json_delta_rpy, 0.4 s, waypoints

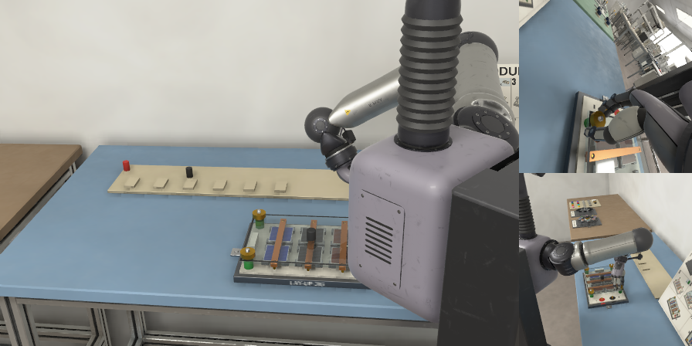R 324 -241 54, -3 -1 -100, -99 -11 3, 32, tips 18 15 106, 20 59 105, 5 60 105, -9 34 55. Base. Camera -354 597 694, 69 -57 -45, -66 -75 -5

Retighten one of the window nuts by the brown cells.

{"arm": {"position": {"x": -1.9, "y": 1.0, "z": 0.0}, "rotation": {"roll": 0.0, "pitch": 0.0, "yaw": -7.1}, "grip": 0.03, "thumb": {"thumb_x": -0.7, "thumb_y": 38.6, "thumb_z": -15.4}, "index": {"index_x": -2.2, "index_y": -15.7, "index_z": -4.1}, "middle": {"middle_x": 0.0, "middle_y": -16.2, "middle_z": -5.7}, "ring": {"ring_x": 0.0, "ring_y": 0.0, "ring_z": -3.4}}, "base": {"forward": 0.5, "left": 0.2, "turn_left": 0.0}}
